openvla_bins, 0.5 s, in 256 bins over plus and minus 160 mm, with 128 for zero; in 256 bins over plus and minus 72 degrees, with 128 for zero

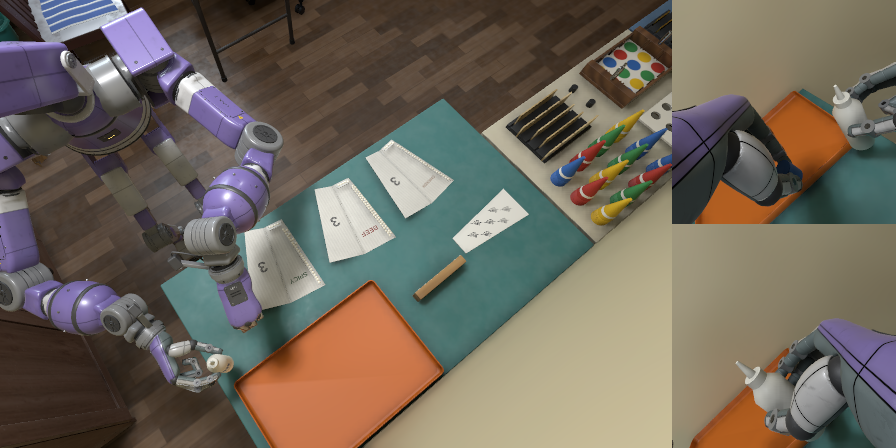R -258 299 844, 97 6 24, 2 94 -34, 30, tips 15 23 124, 24 69 125, 6 69 125, -10 43 56. L -188 199 834, 4 45 89, -41 -81 42, 3, tips 18 -34 124, 16 -58 126, 6 -45 62, -10 -43 56. Base. Camera 1021, 1 -36 -93

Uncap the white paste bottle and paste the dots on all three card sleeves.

136 139 166 128 127 128 41 128 128 128 128 128 128 128 128 128 128 128 128 105 161 122 128 128 128 0 127 128 128 128 128 128 128 128 128 128 128 128 128 128 128
